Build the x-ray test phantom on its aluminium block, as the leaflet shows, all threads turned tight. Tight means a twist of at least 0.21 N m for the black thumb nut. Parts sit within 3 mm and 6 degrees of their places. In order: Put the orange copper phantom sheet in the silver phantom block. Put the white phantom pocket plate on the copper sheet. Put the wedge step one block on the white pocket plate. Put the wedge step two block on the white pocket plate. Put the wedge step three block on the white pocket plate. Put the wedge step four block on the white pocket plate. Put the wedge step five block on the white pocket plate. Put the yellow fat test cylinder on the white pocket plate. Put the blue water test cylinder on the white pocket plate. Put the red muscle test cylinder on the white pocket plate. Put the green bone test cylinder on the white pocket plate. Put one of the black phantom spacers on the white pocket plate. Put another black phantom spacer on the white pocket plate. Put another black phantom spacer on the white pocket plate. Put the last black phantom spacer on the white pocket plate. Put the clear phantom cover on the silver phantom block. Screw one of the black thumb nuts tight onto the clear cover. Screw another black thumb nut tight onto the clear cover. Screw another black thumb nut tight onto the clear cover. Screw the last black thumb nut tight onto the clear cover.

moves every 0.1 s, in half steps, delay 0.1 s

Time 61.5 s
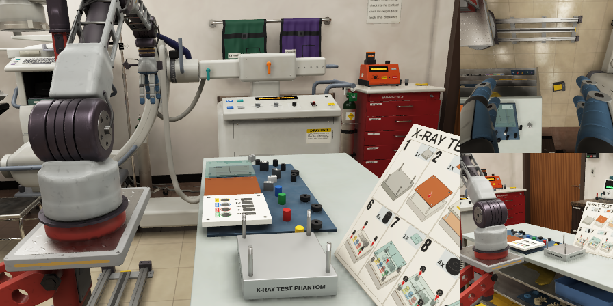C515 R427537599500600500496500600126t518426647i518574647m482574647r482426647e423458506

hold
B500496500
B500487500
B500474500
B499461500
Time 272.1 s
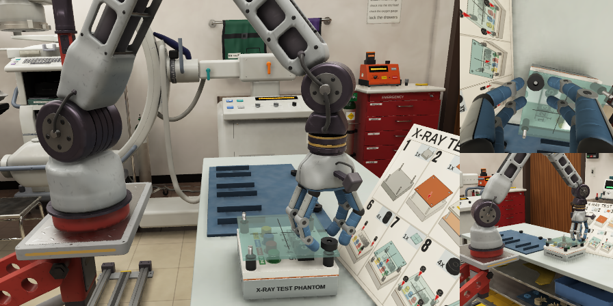C515 R535574392500600500406500465037t518473646i518526646m482525646r482474646e474443417

R488498486500374500500
R490500483499374502500
R494500481500374500500
R499500482500374500500
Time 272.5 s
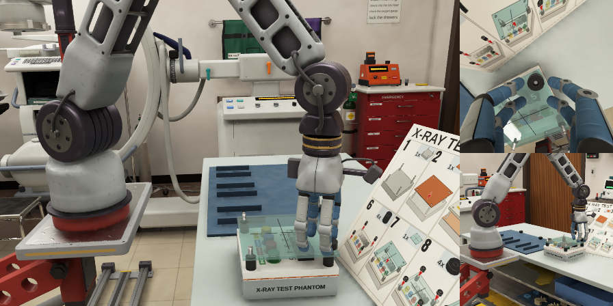C515 R533574389500600500469500405037t518473646i518526646m482526646r482474646e473442416

R504500481498374499500
R509500484498372499500
R512500484500374500500
R514500488499374502500
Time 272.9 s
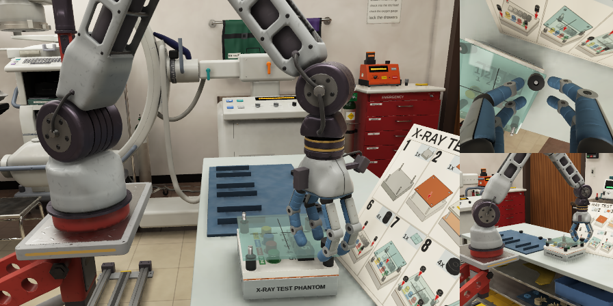C515 R533574385501600500555499416037t518473646i518526646m482526646r482474646e473443414

R517500490499374502500
R518500496500374500500
R518500499500374500500
R519500504498374499500
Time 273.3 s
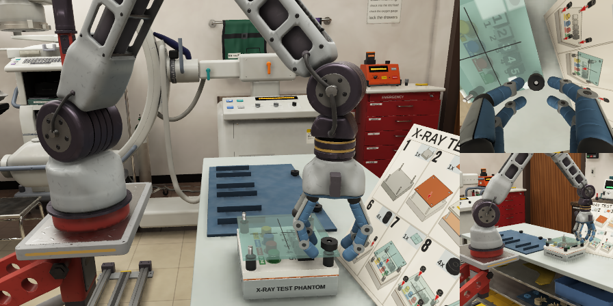C515 R536574383500600500599500490037t518473646i518526646m482526646r482474646e475445413

R518500509498374499500
R514500511500374500500
R512500514499374502500
R510500517499374502500
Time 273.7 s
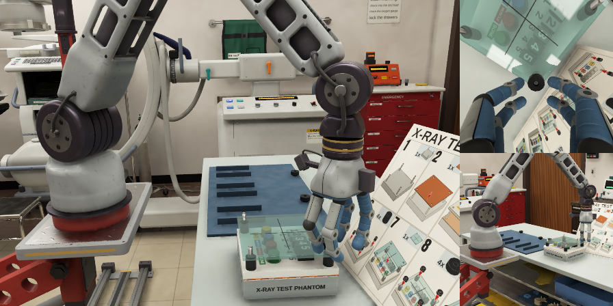C515 R540574385500600500570500571037t518473646i518526646m482526646r482474646e477446414

R506500519500374500500
R501500518500374500500
R496500519500376500500
R498500513500414500500
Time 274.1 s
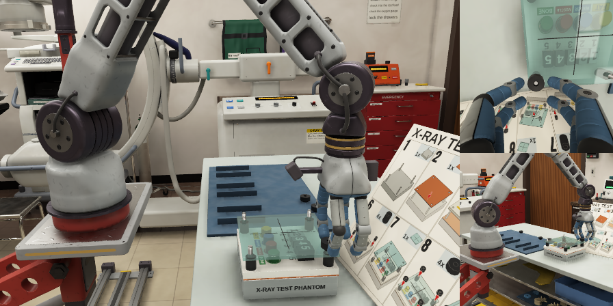C515 R541574388500600500500500600037t518473646i518526646m482526646r482474646e478446415

R498500506500462500500
hold
hold
R501500498500500500500
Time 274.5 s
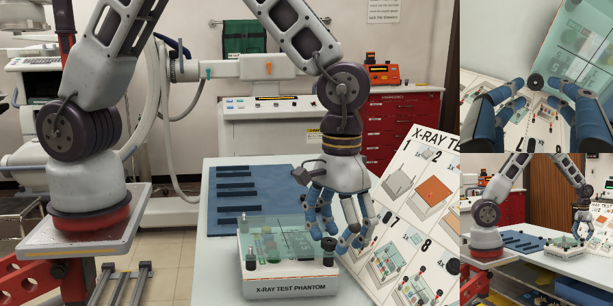C515 R541574390500600500452500588037t518473646i518526646m482526646r482474646e478445416

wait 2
R500502500t500503500i500496500m500496500r500504500
Rt500507500i500493500m500493500r500507500
R500502500t500510500i500490500m500490500r500510500
Rt500511500i500489500m500489500r500511500
Rt500502499i500497499m500497499r500502499
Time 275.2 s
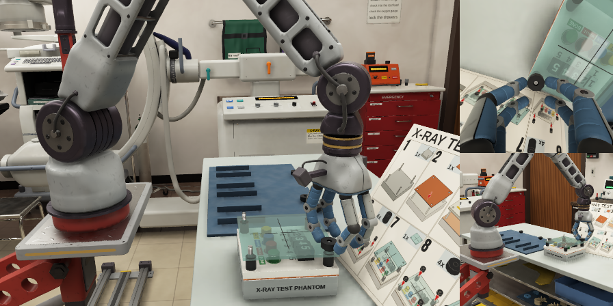C515 R541574390500600500452500588025t518480646i518520646m482520646r482480646e478445416

R500500500500504500500t500510495i500484493m500486494r500513494
R501502496500536500500t500520490i500471484m500476486r500524486
R503500490500578500500t500524488i500466481m500472484r500528484
R502500484500604500500i500468483m500481489r500519489
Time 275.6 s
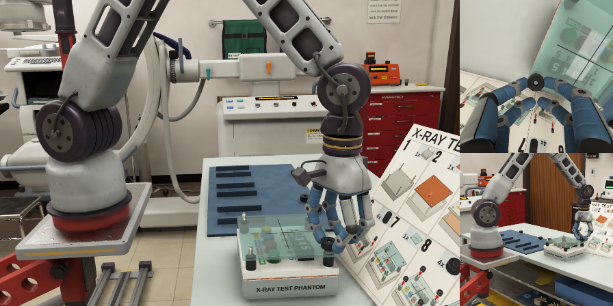C515 R541574389500600500460500592021t518481646i518518646m482506641r482494641e478446416

R500500483500612500500t500526488i500466482m500479489r500521489
R497498483500612500500
R492498484500612500500i500465482m500479488
R491498486501612498500
